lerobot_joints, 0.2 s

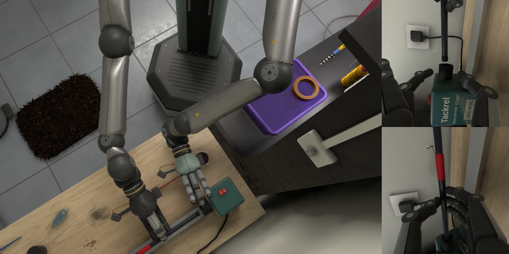R joints 55 -12 4 29 -29 -25 161, 861 69 84, 67 61 -43, -25 -36 -90, 7, tips 0 -16 144, 23 9 146, 0 9 146, -23 8 146. L joints 72 11 -112 69 -31 -94 151, 744 162 74, 83 55 -7, -6 -4 -100, 49, tips 0 34 145, 23 -103 129, 0 -33 147, -23 -103 129. Torso joints 683. Camera 771 132 1011, -26 -5 -97, -21 98 1
{"right_j1.pos": 54.7, "right_j2.pos": -11.8, "right_j3.pos": 3.6, "right_j4.pos": 29.2, "right_j5.pos": -28.5, "right_j6.pos": -25.2, "right_j7.pos": 161.5, "right_grip.pos": 6, "right_thumb_x.pos": 0.0, "right_thumb_y.pos": -16.4, "right_thumb_z.pos": 144.0, "right_index_x.pos": 23.0, "right_index_y.pos": 8.6, "right_index_z.pos": 146.1, "right_middle_x.pos": 0.0, "right_middle_y.pos": 8.6, "right_middle_z.pos": 146.0, "right_ring_x.pos": -23.0, "right_ring_y.pos": 8.3, "right_ring_z.pos": 145.9, "left_j1.pos": 72.2, "left_j2.pos": 11.2, "left_j3.pos": -111.8, "left_j4.pos": 68.8, "left_j5.pos": -30.7, "left_j6.pos": -94.4, "left_j7.pos": 150.7, "left_grip.pos": 39, "left_thumb_x.pos": 0.0, "left_thumb_y.pos": 34.2, "left_thumb_z.pos": 144.8, "left_index_x.pos": 23.0, "left_index_y.pos": -102.8, "left_index_z.pos": 129.0, "left_middle_x.pos": 0.0, "left_middle_y.pos": -32.6, "left_middle_z.pos": 146.7, "left_ring_x.pos": -23.0, "left_ring_y.pos": -102.8, "left_ring_z.pos": 129.0, "t1.pos": 682.9}

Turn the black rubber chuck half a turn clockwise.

{"right_j1.pos": 56.2, "right_j2.pos": -12.0, "right_j3.pos": 6.1, "right_j4.pos": 24.9, "right_j5.pos": -28.7, "right_j6.pos": -23.9, "right_j7.pos": 159.9, "right_grip.pos": 0, "right_thumb_x.pos": 0.0, "right_thumb_y.pos": 9.7, "right_thumb_z.pos": 131.0, "right_index_x.pos": 23.0, "right_index_y.pos": -8.1, "right_index_z.pos": 137.4, "right_middle_x.pos": 0.0, "right_middle_y.pos": -5.1, "right_middle_z.pos": 139.4, "right_ring_x.pos": -23.0, "right_ring_y.pos": -5.7, "right_ring_z.pos": 139.0, "left_j1.pos": 73.1, "left_j2.pos": 11.2, "left_j3.pos": -113.3, "left_j4.pos": 67.0, "left_j5.pos": -30.0, "left_j6.pos": -91.8, "left_j7.pos": 150.9, "left_grip.pos": 39, "left_thumb_x.pos": 0.0, "left_thumb_y.pos": 34.3, "left_thumb_z.pos": 144.9, "left_index_x.pos": 23.0, "left_index_y.pos": -102.5, "left_index_z.pos": 128.3, "left_middle_x.pos": 0.0, "left_middle_y.pos": -32.9, "left_middle_z.pos": 146.7, "left_ring_x.pos": -23.0, "left_ring_y.pos": -102.5, "left_ring_z.pos": 128.3, "t1.pos": 683.2}
